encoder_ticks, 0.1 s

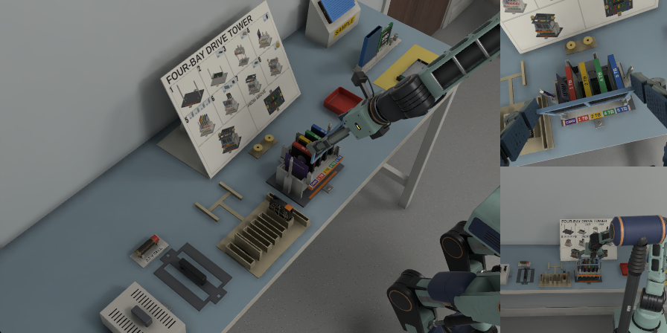R joints 12 19 70 120 113 -47 93, 443 309 191, 59 7 -81, 12 -99 0, 119. Torso joints 278. Base. Camera -116 1136 1212, 45 -46 -76, -68 -73 4
2183,2263,2847,3411,3330,1509,3101,119,278,0,0,2048

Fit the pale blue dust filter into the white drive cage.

2184,2264,2847,3411,3330,1511,3102,109,278,0,0,2048
